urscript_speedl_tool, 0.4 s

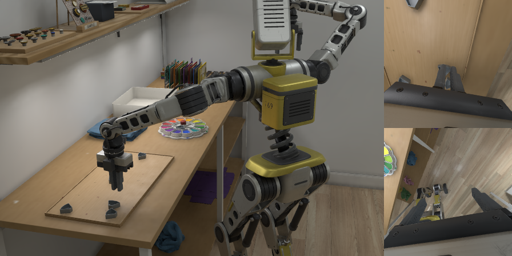R 425 434 2085, 0 100 0, 88 0 47, 110. L -266 735 1375, 0 100 1, 91 0 -41, 12. Base. Camera 1588, -1 36 93, 100 2 0

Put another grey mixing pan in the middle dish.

speedl(in_tool([0.000, 0.000, 0.000, 0.00, 0.00, 0.00]), a=5) # right
rq_move(0) # right
speedl(in_tool([-0.170, 0.020, 0.034, -0.02, -0.01, -0.28]), a=5) # left
rq_move(227) # left
set_base([0.000, 0.000, 0.000])
